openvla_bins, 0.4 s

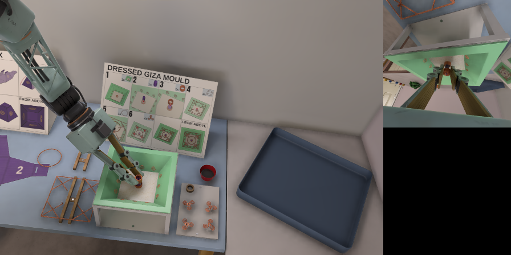R -191 157 1189, 58 73 36, 41 -64 64, 22. Camera 1126, 10 -67 -73

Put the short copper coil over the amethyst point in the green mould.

127 132 134 128 128 128 27
